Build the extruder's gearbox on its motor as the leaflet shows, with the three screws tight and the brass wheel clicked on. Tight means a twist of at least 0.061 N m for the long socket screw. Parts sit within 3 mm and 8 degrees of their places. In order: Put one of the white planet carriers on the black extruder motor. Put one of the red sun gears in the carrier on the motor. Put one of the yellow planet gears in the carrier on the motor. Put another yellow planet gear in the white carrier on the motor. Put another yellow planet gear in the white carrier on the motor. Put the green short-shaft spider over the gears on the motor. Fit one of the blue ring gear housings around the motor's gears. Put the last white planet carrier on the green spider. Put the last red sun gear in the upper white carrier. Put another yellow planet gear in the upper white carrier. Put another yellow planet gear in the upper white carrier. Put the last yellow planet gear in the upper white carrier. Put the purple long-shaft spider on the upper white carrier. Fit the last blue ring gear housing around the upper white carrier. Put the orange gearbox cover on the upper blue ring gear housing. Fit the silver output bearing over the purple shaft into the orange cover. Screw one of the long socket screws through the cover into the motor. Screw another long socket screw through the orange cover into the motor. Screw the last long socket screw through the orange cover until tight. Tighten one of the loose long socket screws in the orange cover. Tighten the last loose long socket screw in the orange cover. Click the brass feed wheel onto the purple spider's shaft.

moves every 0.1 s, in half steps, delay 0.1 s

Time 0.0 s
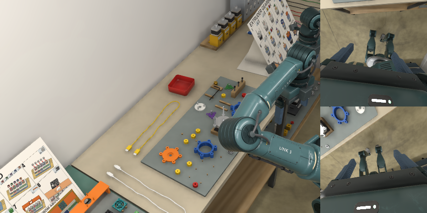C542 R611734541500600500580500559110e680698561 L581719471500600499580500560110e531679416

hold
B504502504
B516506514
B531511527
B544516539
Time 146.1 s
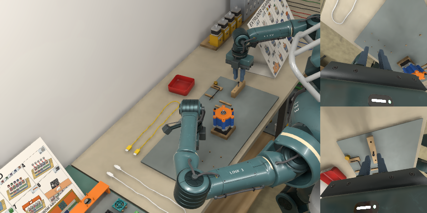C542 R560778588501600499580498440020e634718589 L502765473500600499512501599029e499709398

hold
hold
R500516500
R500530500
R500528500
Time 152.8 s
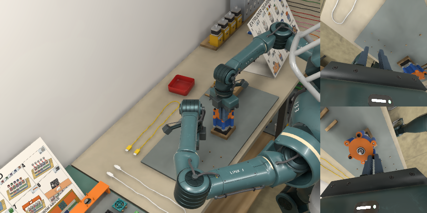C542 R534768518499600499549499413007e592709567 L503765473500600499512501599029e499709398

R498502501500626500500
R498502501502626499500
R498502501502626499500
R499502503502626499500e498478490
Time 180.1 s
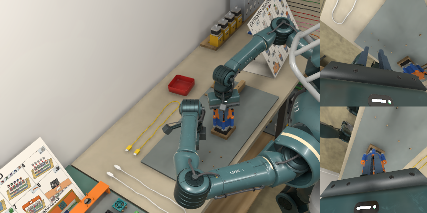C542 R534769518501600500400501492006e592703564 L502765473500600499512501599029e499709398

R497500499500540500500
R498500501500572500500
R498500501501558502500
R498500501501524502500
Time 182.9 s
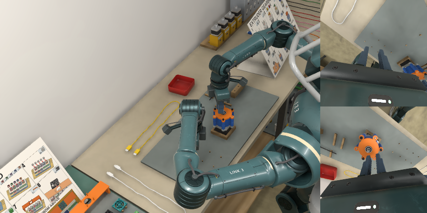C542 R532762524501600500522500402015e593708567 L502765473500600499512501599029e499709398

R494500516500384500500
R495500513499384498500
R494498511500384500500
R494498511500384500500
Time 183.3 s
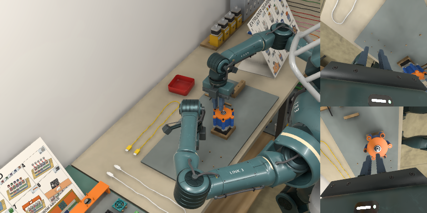C542 R530762527501600500587499450015e593711568 L502765473500600499512501599029e499709398

R495498513500384500500
R493500514500384500500
R493502514500384500500e503502503
R495504513499384498500
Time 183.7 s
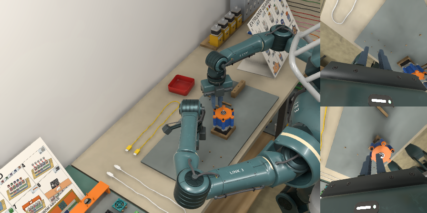C542 R529762530501600500595499531015e593713568 L502765473500600499512501599029e499709398

R495506513499384498500
R494514511500384500500
R494520511500390500500
R497526508500420500500
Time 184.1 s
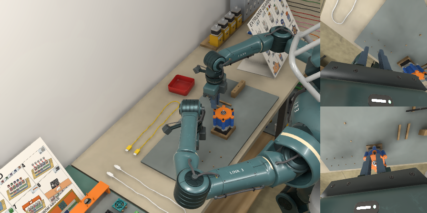C542 R528764533501600500541500591015e593715568 L502765473500600499512501599029e499709398

R499530503500458500500
R501522502500484500500
R498510501500496500485
hold
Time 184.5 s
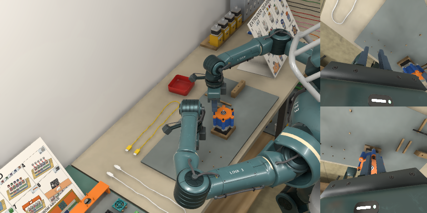C542 R528769534501600500513500599014e593718569 L502765473500600499512501599029e499709398

hold
hold
R500500500500506500500
R500500500500546500500
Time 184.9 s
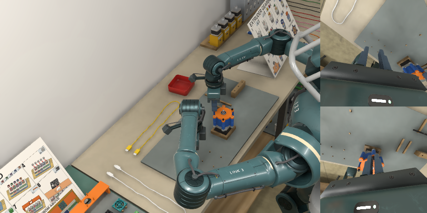C542 R527769534501600500514500599007e593718569 L502765473500600499512501599029e499709398

R500500500500592500500
R502500499500618500500
R502500499501622502500
R502500499500624500500
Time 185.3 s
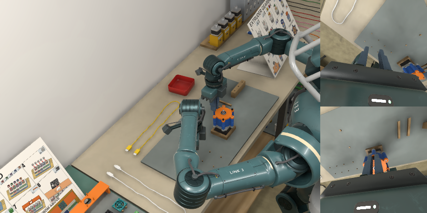C542 R528769534501600500571499570007e593718569 L502765473500600499512501599029e499709398

R501500497500624500500
R501500497500624500500
R499500498500624500500
R499500498500624500500
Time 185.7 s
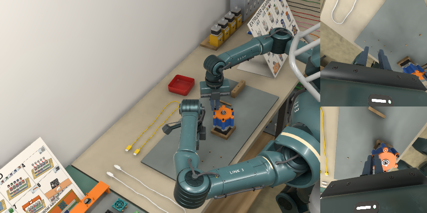C542 R528769534501600500599499489007e593717569 L502765473500600499512501599029e499709398

R499500498501624502500e503490501
R499500498501624502500
R499500498500624500500
R499500498500624500500
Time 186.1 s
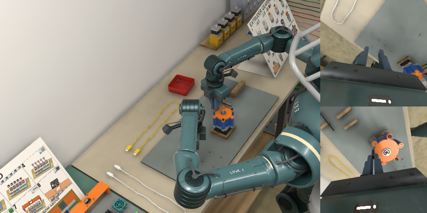C542 R528769534501600500554499416006e594715569 L502765473500600499512501599029e499709398

R499500498500626500500
R497500499501626502500
R497500499501624502500
R497500499500624500500e498484496
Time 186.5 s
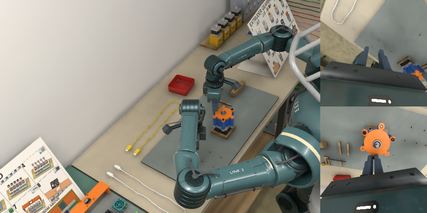C542 R528769533501600500468500405006e594714569 L502765473500600499512501599029e499709398

R497500499500620500500
R497500499502582499500
R499500498500534500500
hold
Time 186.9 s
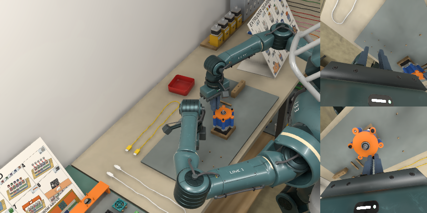C542 R528769533501600500416501446007e594712568 L502765473500600499512501599029e499709398

hold
R499500498500538500500
R497500499500572500500
R498500501500558500500
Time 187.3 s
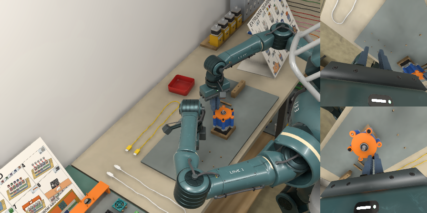C542 R528769533501600500407501463007e594711568 L502765473500600499512501599029e499709398

hold
R500500500
hold
R500500500500500500510
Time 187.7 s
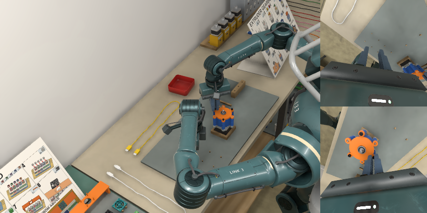C542 R528769533501600500402501480006e594711568 L502765473500600499512501599029e499709398

R500500500500500500509
hold
hold
R500498500500496500500
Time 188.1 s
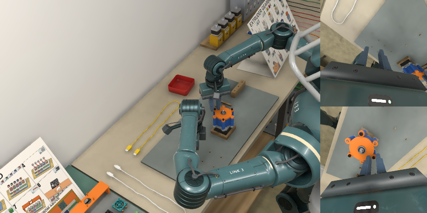C542 R528769533501600500402501480015e594711568 L502765473500600499512501599029e499709398

R502484499500482500500
R504472500500464500500
R508472499500440500500
R511482500500424500500
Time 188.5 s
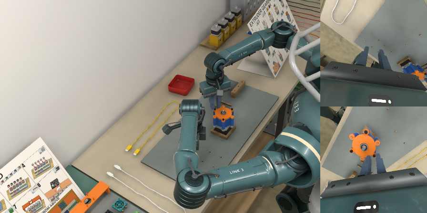C542 R528765533501600500407500462015e594710568 L502765473500600499512501599029e499709398

R513490499500416500500
R513494499500414500500
R512496497500412500500
R511498500500412500500
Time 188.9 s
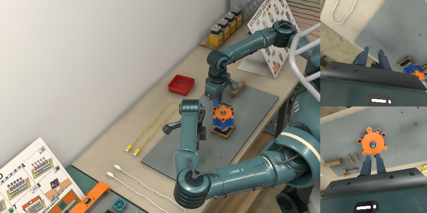C542 R531763533501600500445500416015e595710570 L502765473500600499512501599029e499709398

R513498499500402500500
R515498500500392500500
R514498498500386500500
R514500498500384500500
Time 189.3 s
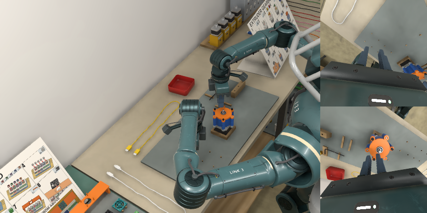C542 R534762533500600500515500401015e597712571 L502765473500600499512501599029e499709398

R515500500499384498500
R515498500499384498500
R514498498500382500500
R514498498500382500500
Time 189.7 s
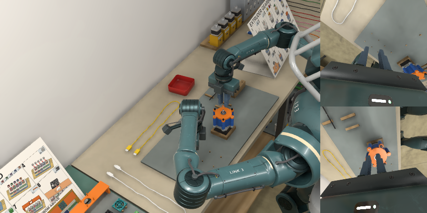C542 R537762533501600500584499445015e599714573 L502765473500600499512501599029e499709398

R514498498500382500500
R513498499500384500500
R514500498499382498500
R514502498499382498500
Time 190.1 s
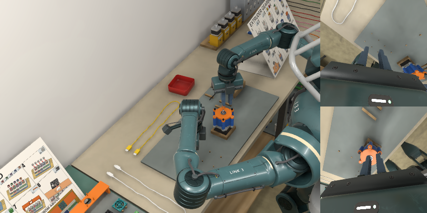C542 R540762532501600500597499526015e600715574 L502765473500600499512501599029e499709398

R514504498500382500500
R514506498500384500500
R514514496500384500500e509506507
R512520497499390498500
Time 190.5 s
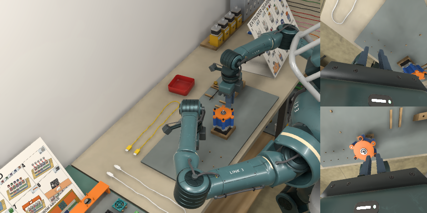C542 R543763532501600500545499590015e602718576 L502765473500600499512501599029e499709398

R510528498499422498500
R506530499500460500500
R502522499500486500500
R500508500500496500485
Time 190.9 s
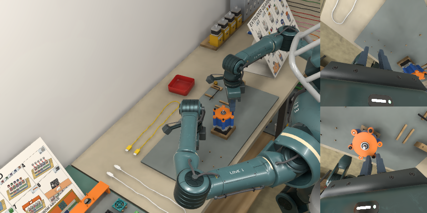C542 R544768531501600500498500600015e603720577 L502765473500600499512501599029e499709398

hold
hold
hold
R500500500500510500500
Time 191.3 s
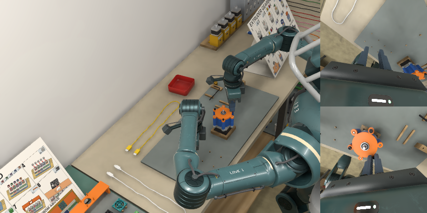C542 R544769531501600500498500600007e603721577 L502765473500600499512501599029e499709398

R500500500500550500500
R500500500500594500500
R500500500500618500500
R501500502500624500500
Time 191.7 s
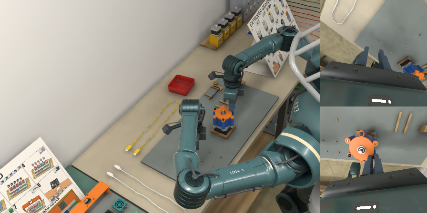C542 R544769531501600500541500591007e603721577 L502765473500600499512501599029e499709398

R501500502500624500500
R503500501500624500500
R502500499500624500500
R502500499500624500500
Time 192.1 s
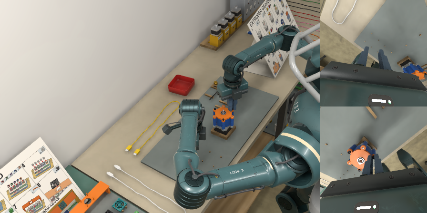C542 R544769532501600499597499525007e603720577 L502765473500600499512501599029e499709398

R502500499502624499500
R502500499502624499500
R502500499500624500500e503490501
R502500499500624500500
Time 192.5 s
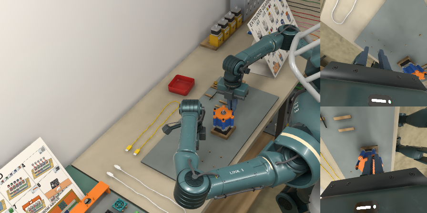C542 R545769531501600500580499440007e603719577 L502765473500600499512501599029e499709398

R502500499500624500500
R502500499500624500500
R500500500500624500500
R499500498500626500500
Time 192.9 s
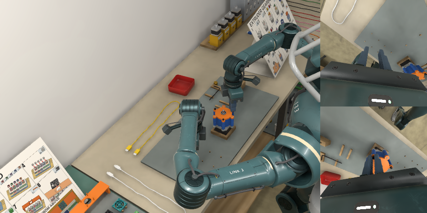C542 R545769531500600499504499400007e604718577 L502765473500600499512501599029e499709398

R499500498500626500500
R499500498500616500500e499488498
R500500500500574500500
R500500500500530500500
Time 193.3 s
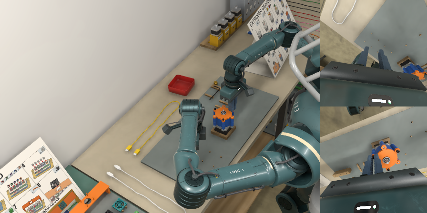C542 R545769531500600500429500430006e604716577 L502765473500600499512501599029e499709398

hold
hold
R498500501500540500500
R498500501500572500500
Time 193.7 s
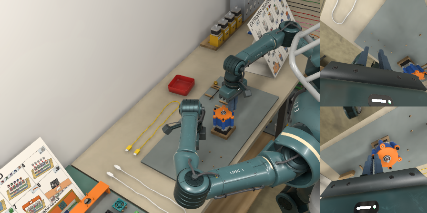C542 R545769531500600500423500436006e604715577 L502765473500600499512501599029e499709398

R498500501500558500500
R499500498500524500500
hold
hold
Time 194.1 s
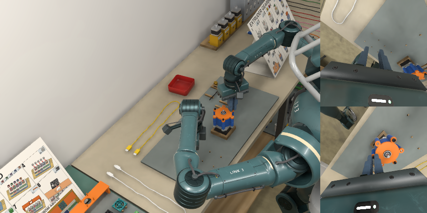C542 R545769531500600500407500464007e604715577 L502765473500600499512501599029e499709398

R499500498500500500510
R499500498500500500508
hold
hold
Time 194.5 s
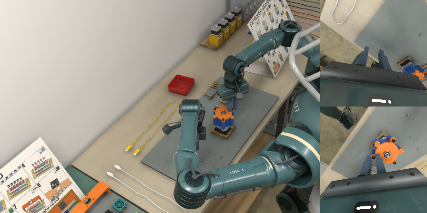C542 R544769531501600500407501464015e603715577 L502765473500600499512501599029e499709398

R501496502500498500500
R500478511500490500500
R498460525500478500500
R492478558500448500500
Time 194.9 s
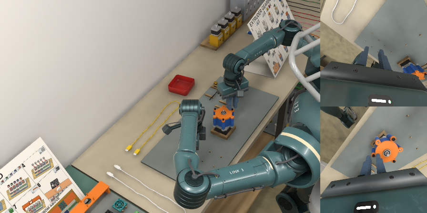C542 R544766532500600500408500460015e604714577 L502765473500600499512501599029e499709398

R488510590500418500515
R488532609499402498500
R489536611499398498500
R489538611500396500500
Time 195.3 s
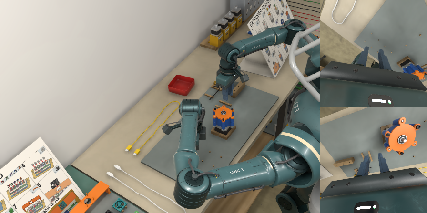C542 R542768551501600499445500416030e610716580 L502765473500600499512501599029e499709398

R489538611501396502500
R488538609501398502500
R487536608501400502500
R486536606500402500500
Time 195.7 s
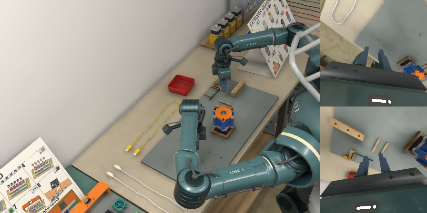C542 R540776574501600499515499401030e614722583 L502765473500600499512501599029e499709398

R486534604500402500500
R487534601501404502500
R488534590501414502500
R490534569501434502500
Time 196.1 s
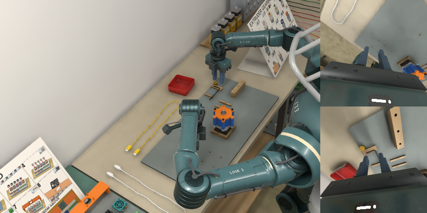C542 R538783596501600499574498433030e611725582 L502765473500600499512501599029e499709398

R492530543501458502500
R495514519503480501500
hold
R499500498
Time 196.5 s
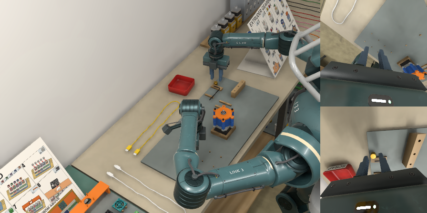C542 R537788603501600499589499455030e607728579 L502765473500600499512501599029e499709398

R499500498500500500500
hold
hold
R498510501
R496522502
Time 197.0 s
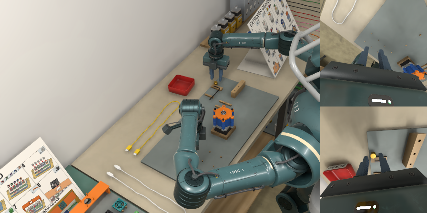C542 R537788603501600499589499455030e607728579 L502765473500600499512501599029e499709398

R496528502
R497524499
R499516498
R500508500500500500470
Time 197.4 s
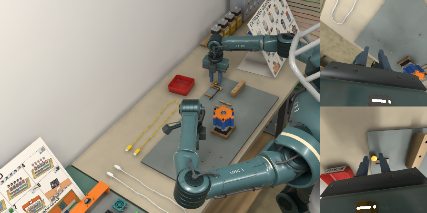C542 R536793603501600499589499455030e606730578 L502765473500600499512501599029e499709398

hold
hold
hold
R500496500
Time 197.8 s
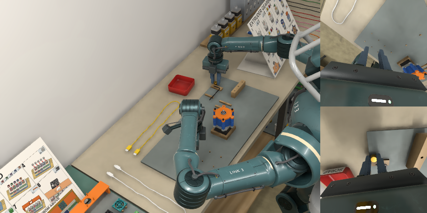C542 R536794603501600499589499455017e605731578 L502765473500600499512501599029e499709398

R501476497
R501450491
R500430470
R499426442
